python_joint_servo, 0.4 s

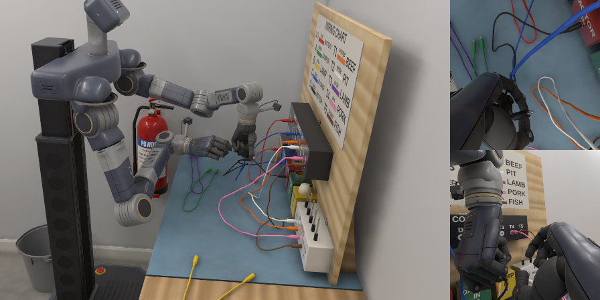R joints 25 29 -91 111 112 97 -69, 491 -76 194, 93 2 -37, 29 -68 68, 11, tips 17 29 106, 17 66 108, 6 44 74, -10 40 66, -21 40 59. L joints -8 80 -52 53 58 -111 156, 559 -71 162, 15 -60 -79, 21 -76 62, 0, tips 16 -37 105, 20 -56 108, 6 -45 62, -10 -43 56, -22 -42 51. Torso joints 559. Base. Camera 465 -1362 786, 0 91 -41, 100 3 7
right.servo_j([0.437, 0.510, -1.591, 1.940, 1.948, 1.694, -1.207])
right.gripper.move(0.011)
right.move_thumb(0.017, 0.029, 0.106)
right.move_index(0.017, 0.066, 0.108)
right.move_middle(0.006, 0.044, 0.074)
right.move_ring(-0.010, 0.040, 0.066)
right.move_little(-0.021, 0.040, 0.059)
left.servo_j([-0.134, 1.395, -0.915, 0.925, 1.017, -1.937, 2.719])
left.gripper.move(0.000)
left.move_thumb(0.016, -0.037, 0.105)
left.move_index(0.020, -0.056, 0.108)
left.move_middle(0.006, -0.045, 0.062)
left.move_ring(-0.010, -0.043, 0.056)
left.move_little(-0.022, -0.042, 0.051)
torso.move(0.559)
base.move(0.000, 0.000, 0.000)

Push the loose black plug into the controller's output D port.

right.servo_j([0.436, 0.511, -1.589, 1.940, 1.949, 1.694, -1.208])
right.move_little(-0.021, 0.040, 0.060)
left.move_thumb(0.019, -0.051, 0.097)
left.move_index(0.021, -0.041, 0.098)
left.move_middle(0.006, -0.045, 0.063)
left.move_ring(-0.011, -0.042, 0.057)
left.move_little(-0.022, -0.042, 0.050)
